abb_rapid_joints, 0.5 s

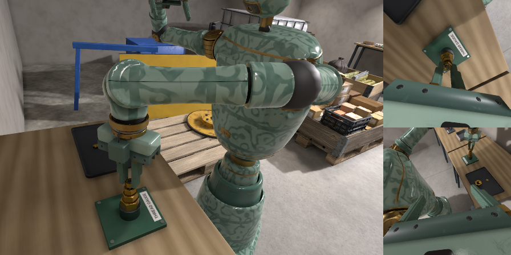R joints 77 71 -8 123 -78 113 -43, 301 -240 389, 13 77 -62, 98 -20 -4, 110. L joints 113 22 -112 59 -101 100 -140, 626 204 116, 0 1 -100, -60 80 1, 18. Torso joints 291. Camera 763 568 476, -53 -69 -50, -83 54 13
T_ROB_R: MoveAbsJ [77.4,70.9,-8.0,122.6,-77.8,112.8,-42.7], vmax, fine, tool0;
T_ROB_R: g_MoveTo 110.0;
T_ROB_L: MoveAbsJ [113.2,22.4,-112.3,59.3,-101.2,99.6,-140.4], vmax, fine, tool0;
T_ROB_L: g_MoveTo 18.2;
Set_torso [291.4];

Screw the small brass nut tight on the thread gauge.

T_ROB_L: MoveAbsJ [113.1,22.6,-111.7,59.1,-102.1,99.7,-123.2], vmax, fine, tool0;
T_ROB_L: g_MoveTo 30.2;
